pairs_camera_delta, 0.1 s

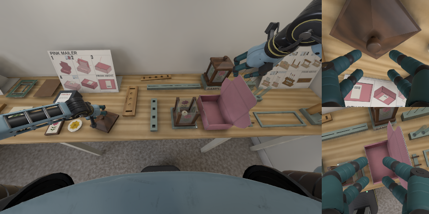R 317 -142 416, 10 10 99, 98 18 -11, 22, tips 19 -19 131, 19 19 131, -19 19 131, -19 -19 131. L -383 39 661, -16 16 97, -93 32 -20, 42, tips 19 29 131, 19 -29 131, -19 -29 131, -19 29 131. Base. Head -2 57. Camera 1483, 0 -54 -84

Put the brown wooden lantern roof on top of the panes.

R: position x=+0 y=+0 z=+0 rotation rx=-0.1 ry=+0.0 rz=+0.0 grip=-1 thumb thumb_x=+0 thumb_y=+0 thumb_z=+0 index index_x=+0 index_y=-1 index_z=+0 middle middle_x=+0 middle_y=-1 middle_z=+0 ring ring_x=+0 ring_y=+0 ring_z=+0 | L: position x=+0 y=+2 z=+3 grip=+1 thumb thumb_x=+0 thumb_y=+0 thumb_z=+0 index index_x=+0 index_y=+0 index_z=+0 middle middle_x=+0 middle_y=-1 middle_z=+0 ring ring_x=+0 ring_y=+0 ring_z=+0 | base forward=+0 left=+0 turn_left=+0.0
